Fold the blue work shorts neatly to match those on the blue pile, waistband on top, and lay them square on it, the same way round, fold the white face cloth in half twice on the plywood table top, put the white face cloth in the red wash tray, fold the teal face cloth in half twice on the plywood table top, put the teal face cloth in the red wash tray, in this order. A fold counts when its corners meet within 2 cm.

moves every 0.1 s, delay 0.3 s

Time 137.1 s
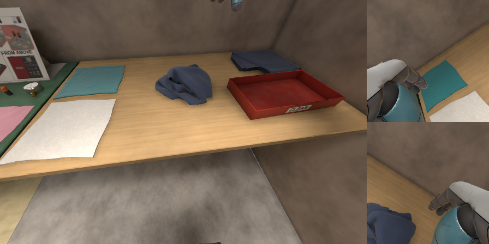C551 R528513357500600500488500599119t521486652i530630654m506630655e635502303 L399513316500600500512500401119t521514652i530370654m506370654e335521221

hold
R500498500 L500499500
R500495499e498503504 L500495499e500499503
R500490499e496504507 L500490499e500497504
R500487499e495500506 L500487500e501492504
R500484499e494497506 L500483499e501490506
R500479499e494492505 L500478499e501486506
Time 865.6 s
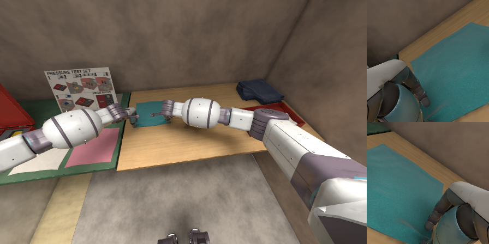C551 R476674399499600503487497599008t521538654i523579656m508554592e586601330 L420673391500600502514502401014t521466653i523417655m509446593e356586275

Ri500498499 Lt500494500i500505500
Rt500504500 Lt501494499i501505500
Rt500506500 Lt501494499i501505500
Rt500506500 L500502501t501494500i501505500
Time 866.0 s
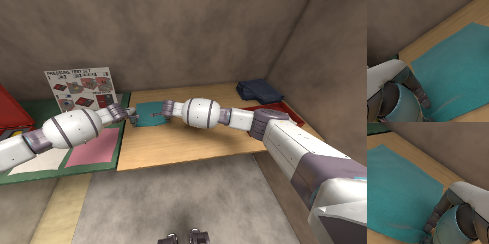C551 R476674399499600503487497599000t522544654i524573655m508554592e586601330 L420673391500600502514502401008t521462654i523422655m509446593e356586275

Rt500506500 L500502501t500496500i500506500
Rt499507499 Lt500495500i500506500
Rt500506498i501495499 L499503500t500494500i501507500
R501502501t501510496i502490497m500500497 Li501508499
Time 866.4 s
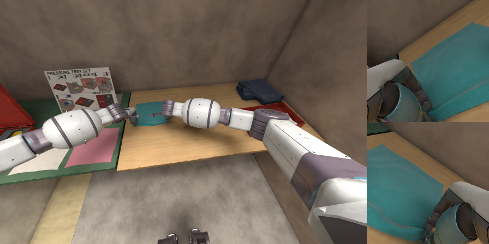C551 R476674399499600503487497599000t522548654i524574655m508554593e586601329 L420673391500600502514502401000t521456654i524426655m509446593e356586275

Rt501515494i502484495m500499496 Lt500493499i501509498
R500503501t501516494i502484495m500500496 Li501508498
Rm500500496 Lt501488496i502513496m500500497
R500503500m500500496 Lt501482494i503518494m500501496
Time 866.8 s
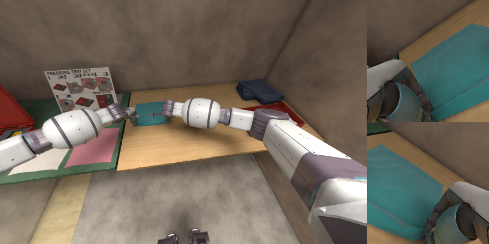C551 R476674399499600503487497599000t522550654i524573655m508554591e586601329 L420673391500600502514502401000t521454655i524431656m509446593e356586275

Rm500500496 Lt502481493i504520493
Rm500500496 Lm500500496
Rm500500496 Lm500500496
Rm500500496 Lt501481494i501519493m500500496
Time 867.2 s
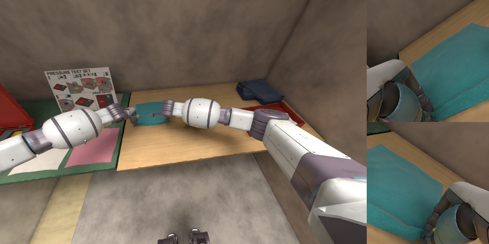C551 R476674399499600503487497599000t522550654i524572655m508554586e586601329 L420673391500600502514502401000t521454654i524432656m509446590e356586275

Lm500500496
R500504500m500501498 Lm500500496
Rm500501498 Lm500500496
R500503500 Lm500500497
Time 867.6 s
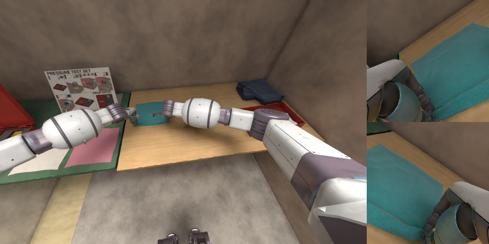C551 R476674399499600503487497599000t522550654i524572655m509554581e586601329 L420673391500600502514502401000t521453654i525432656m509446585e356586274

Rm500501499 Lm500499497
hold
Lm500498499
hold
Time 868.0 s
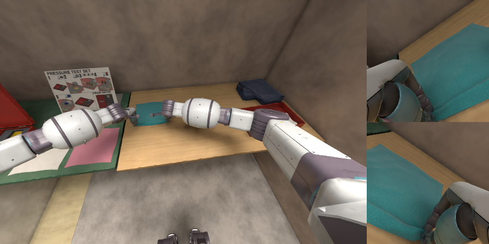C551 R476674399499600503487497599000t522550654i524572655m509555579e586601329 L420673391500600502514502401000t521453654i524432656m509446580e356586275

R500504500
hold
hold
R500503500 L499504501
hold
R500504500
L499503500
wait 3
R502501498 L501501499500501500500
R505498497 L504498497
R509496495499501500500 L509496495500501501500
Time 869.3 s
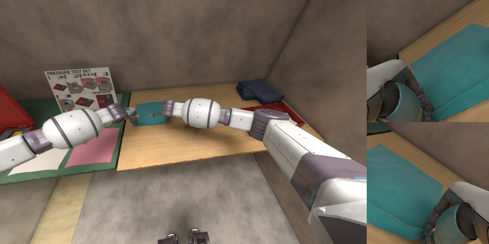C551 R476674399499600503487497599000t522550654i524572655m509556578e586601329 L421673391500600502514502401000t521453654i524432656m509444579e356586275

R513495493 L513495493500501501500
R516497492500501499500 L517497493
R518499492 L518499492
R519500492 L520500492
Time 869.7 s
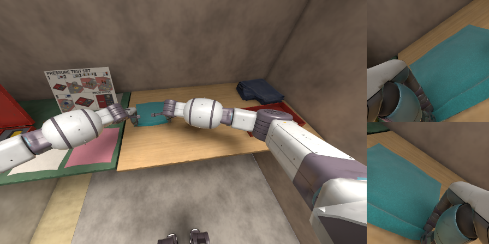C551 R479673397499600503488497599000t522550654i524572655m509556578e589601328 L423672389499600502512503401000t521453654i524432656m509444579e356586274

R521500493e521495494 L521500493
R522500493e522494494 L523500493
R523500493e522495493 L523501493
R522501492 L522501493
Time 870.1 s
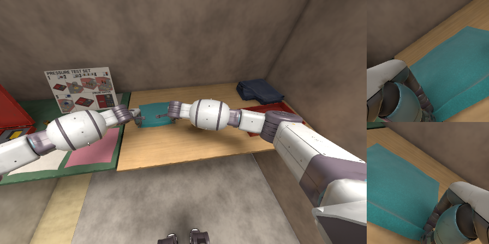C551 R487672394500600503488497599000t522550654i524572655m509556578e596600326 L431671386499600503512503401000t521453654i524432656m509444579e357588275

R522500493 L522500493e507503507
R522500493 L522500492
R521500491 L522501492
R521502490499500500500 L521502491
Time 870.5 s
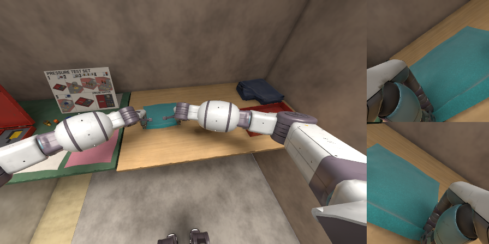C551 R496671391500600503488497599000t522550654i524572655m509556578e605599323 L440671383499600503512503401000t521453654i524432656m509444579e360590277

R521501491 L521500491
R521501491 L521500491
R522500490e521494490 L522501490e508505507
R522500490e521493490 L522501490
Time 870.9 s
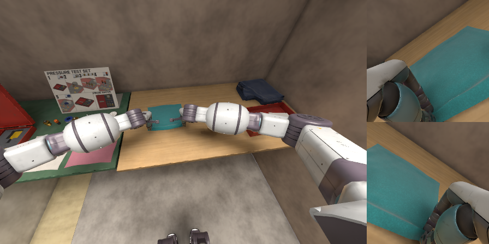C551 R505672388500600503488497599000t522550654i524572655m509556578e614597319 L449671380499600503512503401000t521453654i524432656m509444579e363593280

R521500489e520494489 L522501489
R520501488e519495488 L520501488
R519501488e518495488 L519501488
R517501487499500500500e516495488 L517500487
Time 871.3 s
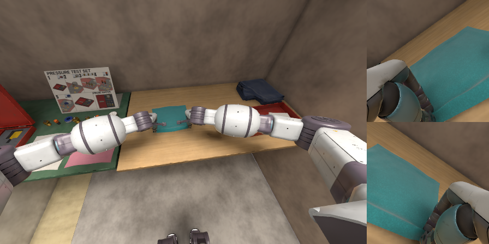C551 R514671383500600503488497599000t522550654i524572655m509556578e623595314 L459671375499600503512503401000t521453654i524432656m509444579e367595282

R516501486e515496488 L515501486
R513500485e514496489 L512500486
R511501483e513497490 L512501483
R509500482 L510501482
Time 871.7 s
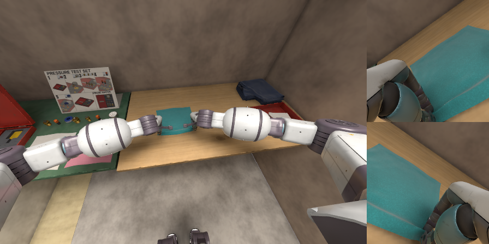C551 R522672378500600502488498599000t522550654i524572655m509556578e630593309 L466671370499600503512503401000t521453654i524432656m509444579e370598284

R509500481 L509501481
R508500480 L508500481
R507501481 L506500482
R504501486 L504501486
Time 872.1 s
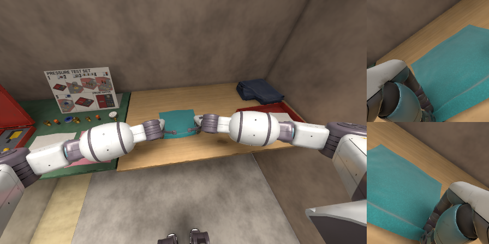C551 R527671371500600502488498599000t522550654i524572655m509556578e636592304 L471671363499600503512503401000t521453654i524432656m509444579e371600283

R502501490 L503501490
R501501495 L501501495
R500500498
L500500500
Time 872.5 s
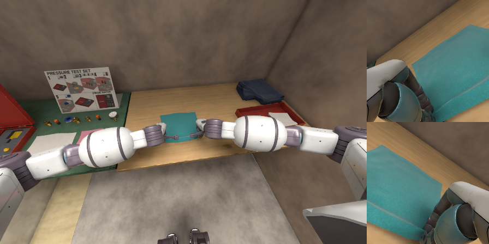C551 R529671364500600502488498599000t522550654i524572655m509556578e640592300 L473671356499600503512503401000t521453654i524432656m509444579e370602281

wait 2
R500497501 L500497500
R500494501 L500493501e498494503
R500490503 L500489503
R500488504500500501500e501492503 L499487504
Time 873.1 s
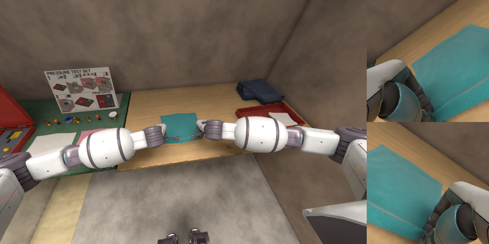C551 R529671363500600502488498599000t522550654i524572655m509556578e640592299 L474671355499600503512503401000t521453654i524432656m509444579e370603281

R499486505e501492504 L499486505
R499485507e500493504 L498484508
R499486509e499495505 L498485509
R498487511501500500500e498494506 L498486511
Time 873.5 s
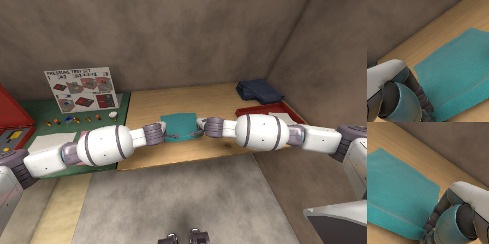C551 R529668364500600502488498599000t522550654i524572655m509556578e641590300 L474667356499600503512503401000t521453654i524432656m509444579e370601282

R497488513 L498488512
R497487515 L498487515
R497490515 L498491515
R497491516 L497492516
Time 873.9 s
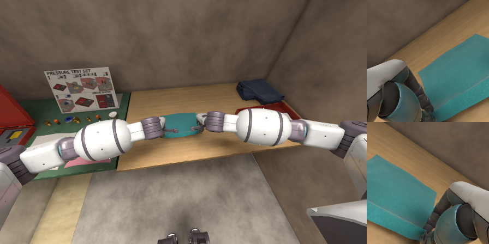C551 R529662367499600503488497599000t522550654i524572655m509556578e641587302 L473661360499600502512502401000t521453654i524432656m509444579e370598284

R497493517 L496493517
R497495517 L497495517e501493506
R497496517 L497496517e501493506
R497496518 L496496518e501495505
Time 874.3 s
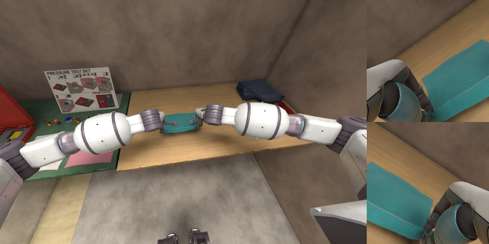C551 R527657374499600503488497599000t522550654i524572655m509556578e638586305 L472656366499600502512502401000t521453654i524432656m509444579e370595287

R496498518 L496498518500500499500e502497504
R496499518 L496499518e502497505
R496500518 L496500517
R497503517 L497504516
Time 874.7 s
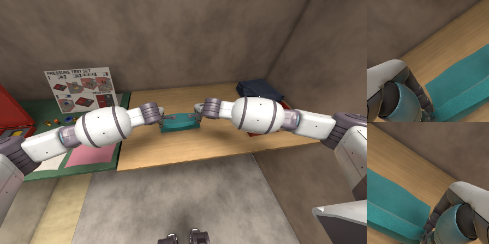C551 R526655382499600503488497599000t522550654i524572655m509556578e636585309 L470655374499600502512502401000t521453654i524432656m509444579e371593290

R497504518 L497505517
R497506517e491500508 L497506517
R497508516 L497508516
R497509516 L496509515
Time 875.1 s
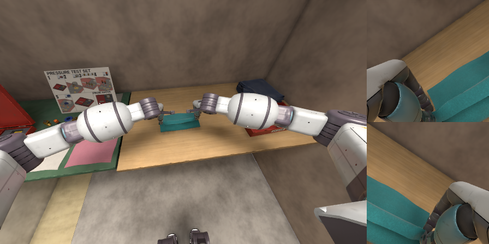C551 R525656389500600503488497599000t522550654i524572655m509556578e632586312 L469655381500600502512502401000t521453654i524432656m509444579e373592292

R497511514 L497511514
R497511512 L497512513
R498511511 L498512511
R499512510 L498511509e504501502
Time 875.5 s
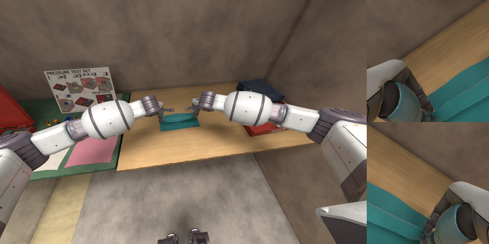C551 R523659396500600503488497599000t522550654i524572655m509556578e628586314 L468658388500600502512502401000t521453654i524432656m509444579e375593293

R499510507 L498510507
R499507505 L499507505
hold
L500501500
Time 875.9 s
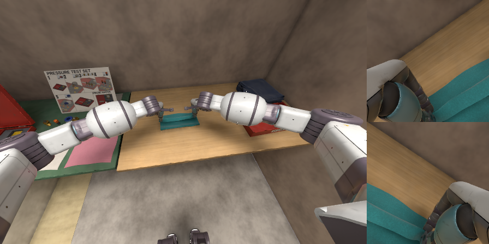C551 R522664401500600503488497599000t522550654i524572655m509556578e625589316 L467663393500600502512502401000t521453654i524432656m509444579e377595295

hold
hold
R500503501 L500503501
R499506502499500500500 L500505502
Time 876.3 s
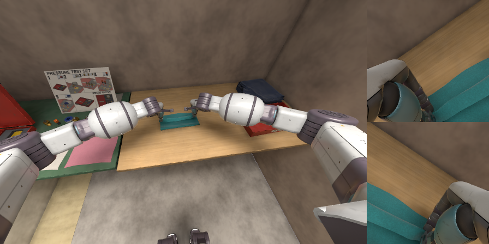C551 R522666402499600503488497599000t522550654i524572655m509556578e624590316 L466665394500600502512502401000t521453654i524432656m509444579e378595295

R499507503 L499506503499500500500
R499506503499500500500 L499505503
R499506502499501500500 L499505503499500500500
R499506502499501500500 L500506502
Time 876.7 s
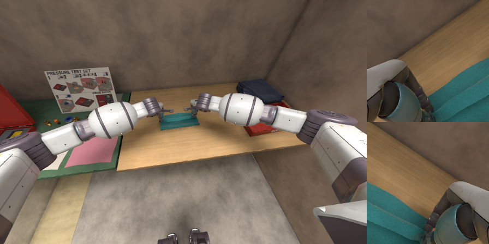C551 R522667403499600503488497599000t522550654i524572655m509556578e623590317 L466666395500600502512502401000t521453654i524432656m509444579e378596295

R499506502499500500500 L499505502499500500500
R500505503 L499505502
R500504502499500500500 L499503502
hold
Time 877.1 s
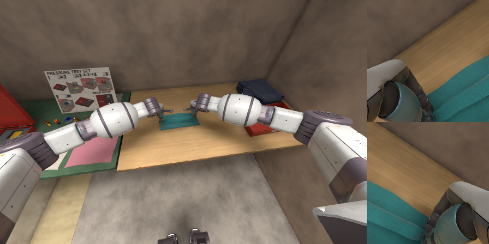C551 R522670404500600501489499599000t522550654i524572655m509556578e621591317 L466669396500600501512501401000t521453654i524432656m509444579e380596296

hold
hold
Re500496502 L500500501
R500500500 L500501502
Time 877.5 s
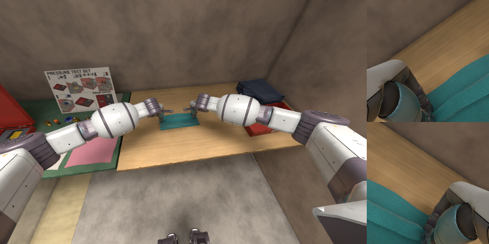C551 R521671404500600500489500599000t522550654i524572655m509556578e621592317 L466670396500600500512500401000t521453654i524432656m509444579e380597296

R500499500500499499500 L499500503
L499501503500500499500
hold
hold
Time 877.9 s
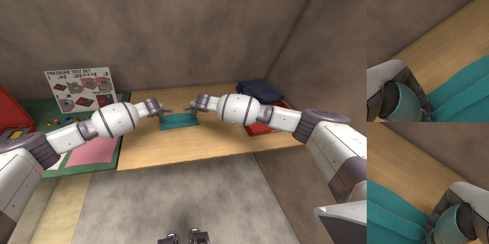C551 R521671405500600500489500599000t522550654i524572655m509556578e621591318 L466670397500600500512500401000t521453654i524432656m509444579e380597296

hold
Rt501515495 Lt502482494i503519494
Rt500506497i501493497m500500502 Lt502491497i502510497m500501503
Rt499489499i499507499m500498508 Lt501508499i499492500m500502509
Rt499478500i498516500m500497510 Lt501519499i498480500m500499509
Rt500476500i498518500m500499510 Lt500521499i497478498m500501510
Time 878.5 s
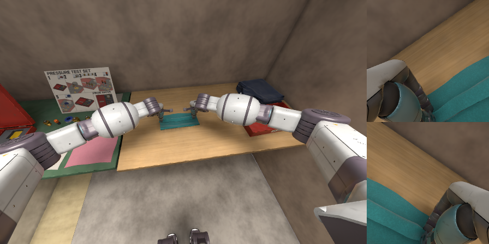C551 R521671404500600500488500599000t522550654i524572655m509556578e621591318 L465670398501600500512500401000t521453654i524432656m509444579e380597296

Rt500485500i498512500 Lt500515500i498484499m500500503
Ri499504500m500500503 Lt500505500i499495499m500500502
Rm500500502 Lm500500502
hold
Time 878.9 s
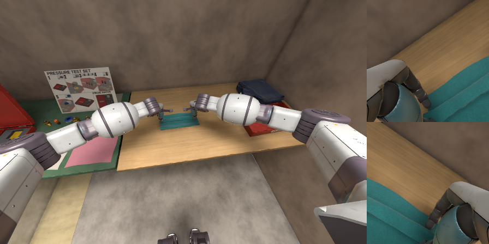C551 R521671404500600500488500599017t521532653i523586655m509553589e621591318 L465670398501600500512500401018t522468653i523416656m509445589e380597296

Ri500499500
hold
Rt500501500
hold
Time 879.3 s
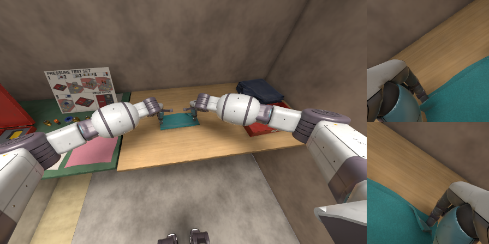C551 R521671404500600500488500599026t521526653i522590655m509554592e621591318 L465670398501600500512500401025t521474653i522410655m509446592e380597296

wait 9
R500499504 L500499504
R499498508 L499498508
R498497512 L499497512
R498496514 L499497514e505494509
R498495516 L499495515
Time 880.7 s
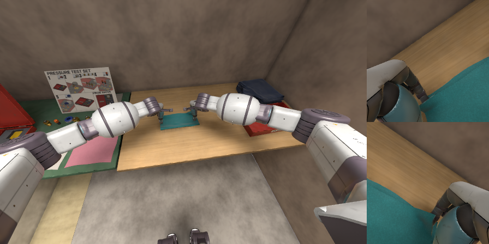C551 R522671406500600500488500599025t521527653i522590655m509554592e620591319 L465670399501600500512500401025t521474653i522410655m509446593e381597296

R498493515 L499493514500501500500
R499492512501499501500 L500492510500502500500
R499491509501497501500 L500491506500503500500
R500490508500496500500 L501491503500504500500
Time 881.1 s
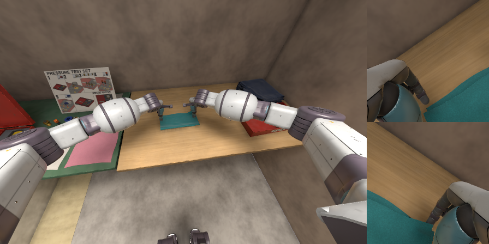C551 R521669412500600500488500599025t521527653i522590655m509554592e618590321 L465668404500600500512500401025t521474653i522410655m509446593e382595299

R500489507500495500500 L502490503500505500500
R500488506500494500500 L504488503500506500500
R501488505500494500500e504488503 L505487503500506500500
R501487504500494500500 L506487502500506500500
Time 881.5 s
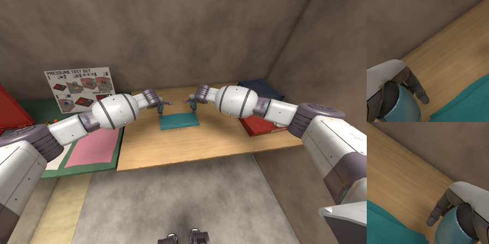C551 R520665416500600500484500599025t521527653i522590655m509554592e616588322 L465664407500600500507500400025t521474653i522410655m509446593e383593301

R501488502500495500500 L506488501500506500500
R500491501500496500500 L505491501500504500500
R500492501500497500500 L503492501500503500500
R500495501
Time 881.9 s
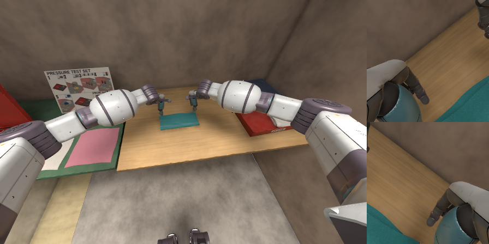C551 R521660418500600500475500597025t521527653i522590655m509554592e618584323 L467659408500600500498500400025t521474653i522410655m509446593e382590302

hold
hold
hold
R500500500500498501500t500498500i500502500 L501499500500501500500t500502500i500498500
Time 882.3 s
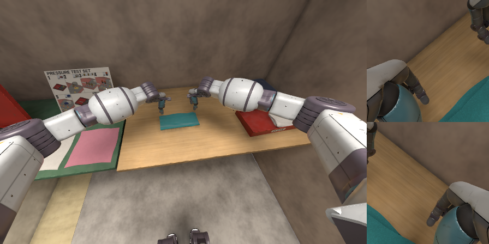C551 R521657418500600500472500596025t521527653i522590655m509554592e619582324 L468657408500600500494500400025t521474653i522410655m509446593e382588303

R500500500500496501500t500497500i500503500 L503499498500503500500t500503500i500497500
R501500500500495500500 L504500497501505500500
R500500500500493500500 L505500496501507500500e497495500
R500500500499492501500 L506500495500508500500
R500500500499491501500 L508498495500509500500
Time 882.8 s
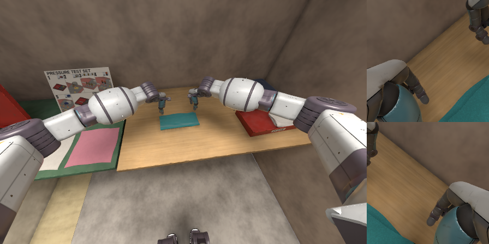C551 R521657418500600500469500595027t521525653i522591655m509554592e619582323 L469656408500600500492500400027t521475653i522409655m509446593e382588302

R501501500499491501500 L509501494500509501500
R501500500500491501500 L509500495501509501500
R500499500500490501500 L510499495501509500500
R500500500499490501500 L509499495501509500500
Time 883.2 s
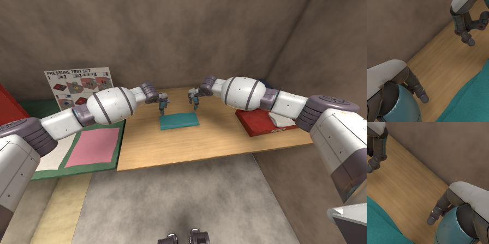C551 R521657418499600500458500591029t521524653i522592655m509554592e620581323 L471656406499600501481500402029t521476653i522408655m509446593e381587302

R499500500499491501500e500494502 L509499495500509500500
R499500500499491501500 L509500496500509500500
R499500500499491501500 L510500496500509500500
R500500500499491501500 L511501495500509500500
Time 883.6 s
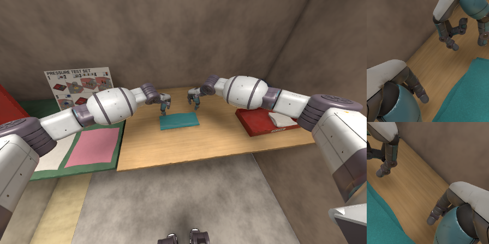C551 R521657418498600499446500584029t521524653i522592655m509554592e621579323 L475656404498600502468502405029t521476653i522407655m509446593e381586302

R500500500500490501500 L511499495501509500500
R499499500500490501500 L511499495501509500500
R499500499499491501500 L511500495500509500500e502494504
R499500500499491501500 L511500496500509501500
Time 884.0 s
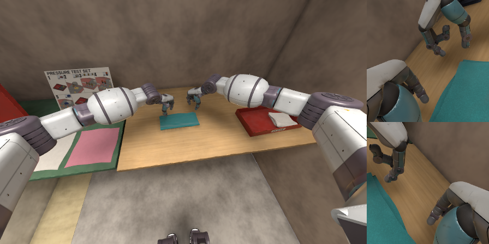C551 R520657418498600498435500576029t521524653i522592655m509554592e620578324 L480656402498600503455501411029t521476653i522407655m509446593e381585303

R500500500499491501500 L511500497500509500500
R500501499499490501500 L511501496500509500500
R499500500500490501500 L511500496501509500500
R498499500500491501500 L512499495501509500500
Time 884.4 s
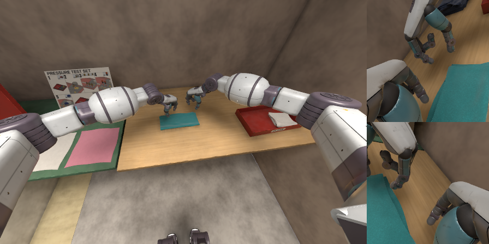C551 R520657418497600497425499566029t521524653i522592655m509554592e620578325 L484656400497600504444502417029t521476653i522407655m509446593e382583305

R498500499499491501500e494501504 L512500495500508500500
R499500500499491500500 L512500496500509501500
R499500501500491501500 L512500496500509501500
R499500500499490501500 L513499496500509500500
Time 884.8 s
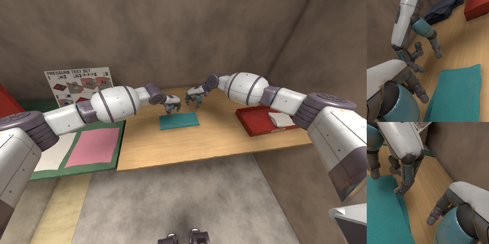C551 R520657418496600496416499555029t521524653i522592655m509554592e618580325 L489656398498600505433502426029t521476653i522407655m509446593e383583306

R499500499499490501500 L513500496500509500500e505495506
R499499500500491500500 L512499497501509500500
R499501500500491500500 L512500497501509500500
R498501500499491500500 L513501496500509500500
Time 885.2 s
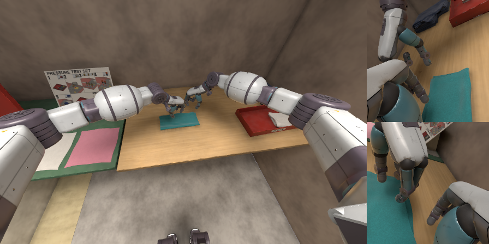C551 R519657417496600495409498542029t521524653i522592655m509554592e615581326 L494656396497600506424502435029t521476653i522407655m509446593e386582308

R498501499499490500500 L514502496500509500500
R498502499499490500500 L514503496500509500500
R498503499499491500500 L514504496500508500500
R497504498500491500500 L515504497500508500500
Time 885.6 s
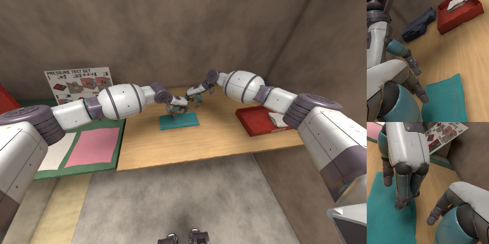C551 R519657417496600494404498530029t521524653i522592655m509554592e612582328 L500656395498600507416502446029t521476653i522407655m509446593e389580311

R497505498500491500500 L515505497500509500500
R498506498499491500500e488500506 L516505497500509500500
R497506498499490500500 L516506497500509499500
R496506499500490500500 L516507497501509499500e513503506
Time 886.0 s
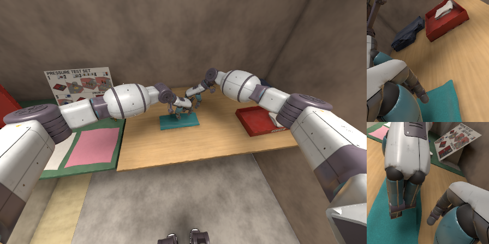C551 R518658416496600493401498516029t521524653i522592655m509554592e607584329 L506657393499600508410502457029t521476653i522407655m509446593e393581313

R496507498500491500500 L516508497501508500500
R496506498500491500500 L517506498501508500500
R497506498499491500500 L516507497500508500500
R497506498499492500500 L514507498500507500500
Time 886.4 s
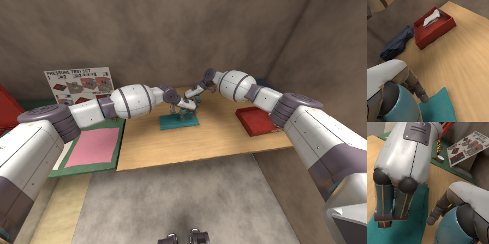C551 R516661415497600492400497501029t521524653i522592655m509554592e602585331 L513660392500600508405503470029t521476653i522407655m509446593e398583315

R498504499500494500500 L510504499500506500500
R499503499500496500500 L507503499500504500500
L504501499
hold
